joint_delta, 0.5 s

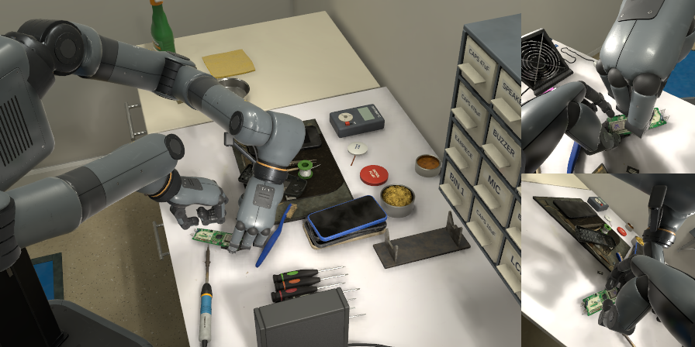R joints 97 22 -93 99 -119 46 -119, 403 198 46, 0 0 -100, 62 78 1, 6, tips 18 30 107, 25 62 109, 6 44 75, -13 40 66. L joints 14 53 -14 112 89 -84 -25, 469 213 16, -32 -9 -94, -41 91 6, 16, tips 16 -23 123, 25 -67 125, 6 -44 68, -13 -41 61. Torso joints 551. Camera 997 -496 947, -41 63 -66, 86 50 -6

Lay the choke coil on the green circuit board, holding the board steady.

R518516514526518516503501t500500500i500500500m500500500r500500500 L500502503503503497503504t500502500i500497500m500500501r500500500
